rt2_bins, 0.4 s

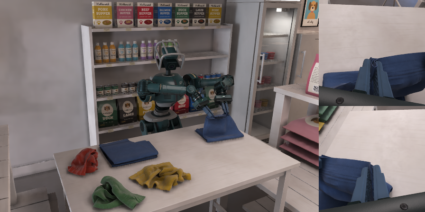R 628 -43 1083, 74 27 -62, 34 -94 -1, 7. L 635 81 1085, 73 -29 -62, -38 -92 -1, 8. Base. Camera 1936 -1174 1723, -82 47 -33, 50 87 1

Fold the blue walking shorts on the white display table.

0 95 130 110 128 128 128 238 96 129 110 128 128 128 238 128 128 128
